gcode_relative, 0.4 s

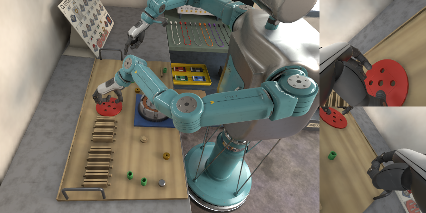R 537 -270 969, 0 1 -100, 90 43 0, 0, tips 33 78 95, 29 110 122, 5 40 64. L 642 24 887, 2 -1 -100, -99 -15 -2, 33, tips 15 -15 113, 15 -81 115, 6 -44 74. Base. Camera 508 676 1552, -8 -69 -72, -100 4 8

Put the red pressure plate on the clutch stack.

T2 G91 G1 X0.0 Y0.0 Z0.0 A0.0 B0.0 C0.0 S26.3
T2 M100 (thumb) 0.3 -4.5 -6.0
T2 M100 (index) 0.2 3.2 -1.7
T2 M100 (middle) 0.0 0.0 -2.3
